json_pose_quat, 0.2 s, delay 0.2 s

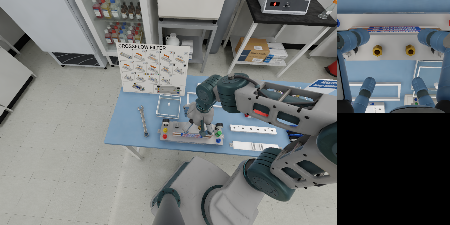R 257 285 160, 0 0 -100, 12 99 1, 100, tips 0 -60 157, 59 0 157, 0 59 158, -59 0 158. Base. Head 43 62. Camera -14 207 745, 34 32 -89, 69 -73 0
{"arm": {"position": [0.257, 0.285, 0.160], "rotation": [0.002, 0.058, 0.998, 0.002], "gripper": 0.100, "thumb": [0.000, -0.060, 0.157], "index": [0.059, 0.000, 0.157], "middle": [0.000, 0.059, 0.158], "ring": [-0.059, 0.000, 0.158]}, "base": [0.000, 0.000, 0.000], "head": [0.758, 1.087]}

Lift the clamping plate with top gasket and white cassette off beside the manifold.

{"arm": {"position": [0.256, 0.286, 0.112], "rotation": [-0.001, 0.054, 0.999, -0.001], "thumb": [0.000, -0.059, 0.157]}}
